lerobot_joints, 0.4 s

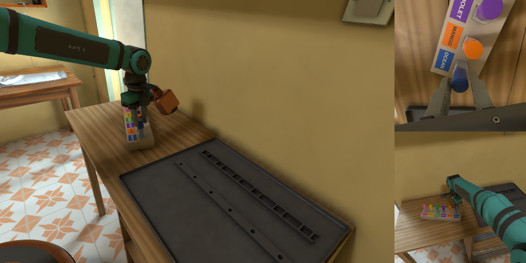R joints -6 1 108 0 71 87, 646 63 876, 0 0 -100, 99 16 0, 30. Camera 289 -605 1278, 60 61 -51, 73 -68 5
{"j1.pos": -6.1, "j2.pos": 0.7, "j3.pos": 107.9, "j4.pos": 0.1, "j5.pos": 71.4, "j6.pos": 87.0, "grip.pos": 27}

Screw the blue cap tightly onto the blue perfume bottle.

{"j1.pos": -6.2, "j2.pos": 0.6, "j3.pos": 108.1, "j4.pos": 0.0, "j5.pos": 71.0, "j6.pos": 27.2, "grip.pos": 27}
